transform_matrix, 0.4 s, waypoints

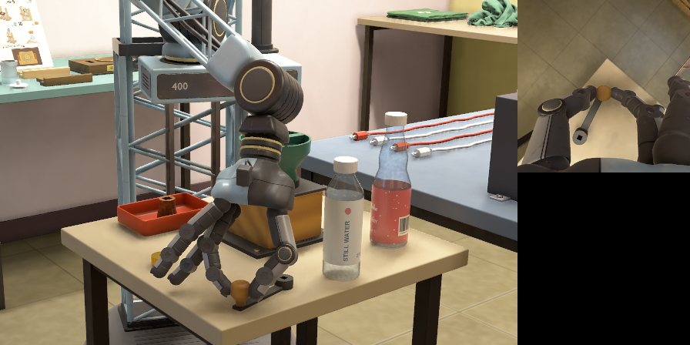R 959 -129 849, 38 -25 -89, -52 -86 2, 20, tips 0 -23 175, 30 111 167, 0 20 177, -30 106 172. Camera 2004 -420 1318, -92 28 -27, 28 96 1
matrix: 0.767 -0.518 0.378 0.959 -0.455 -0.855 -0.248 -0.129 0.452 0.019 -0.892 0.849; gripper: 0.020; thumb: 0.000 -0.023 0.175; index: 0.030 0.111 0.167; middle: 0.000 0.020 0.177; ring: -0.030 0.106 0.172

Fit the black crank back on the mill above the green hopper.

matrix: 0.767 -0.518 0.378 0.960 -0.455 -0.855 -0.248 -0.129 0.452 0.018 -0.892 0.850; gripper: 0.005; thumb: 0.000 0.006 0.162; index: 0.030 0.099 0.175; middle: 0.000 -0.022 0.153; ring: -0.030 0.108 0.170
